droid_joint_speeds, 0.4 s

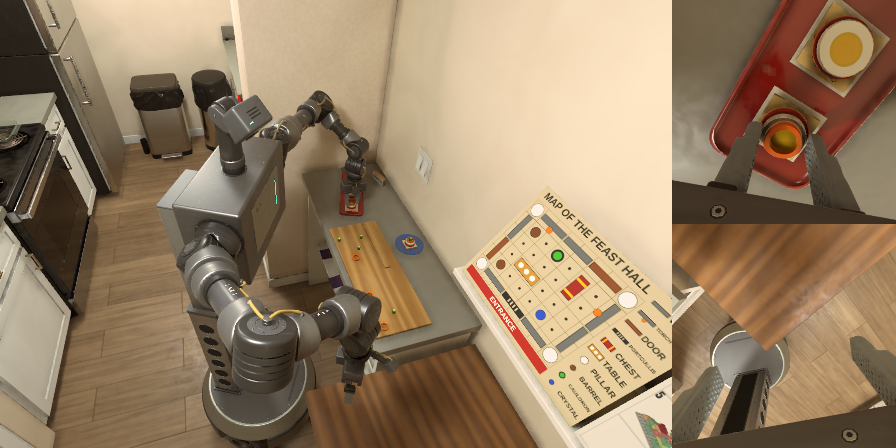R joints -56 134 48 119 -65 12 157, 458 -348 261, 0 0 -100, 0 -100 0, 110. L joints 75 83 -112 101 -54 -8 -137, 318 584 41, 0 0 -100, 89 46 0, 39. Torso joints 927. Base. Camera 461 -805 1217, -11 72 -69, 98 19 4

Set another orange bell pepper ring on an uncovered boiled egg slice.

[0.00, 0.00, 0.00, -0.01, 0.00, 0.00, -0.01, 0.00, 0.10, 0.00, 0.12, 0.28, -0.26, -0.10, 0.27, 0.65, 0.000, 0.000, 0.000, 0.000]
